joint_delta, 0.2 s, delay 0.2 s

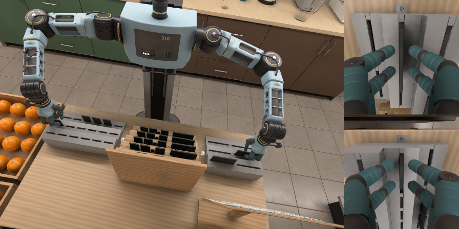R joints 99 91 -119 106 84 -71 -161, 379 -458 917, 0 0 -100, -100 6 0, 19, tips 19 -18 131, 19 17 131, -19 17 131, -19 -18 131. L joints 59 78 -73 83 -95 76 1, 443 502 916, 0 0 -100, 100 -6 0, 18, tips 19 17 131, 19 -17 131, -19 -17 131, -19 18 131. Torso joints 763. Base. Camera 858 76 1754, -58 3 -82, -8 99 9

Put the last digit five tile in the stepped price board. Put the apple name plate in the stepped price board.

R496493498491504501502489t500506500i500495500m500495500r500505500 L497498499495500495498492t500496500i500504500m500504500r500496500 B500500500
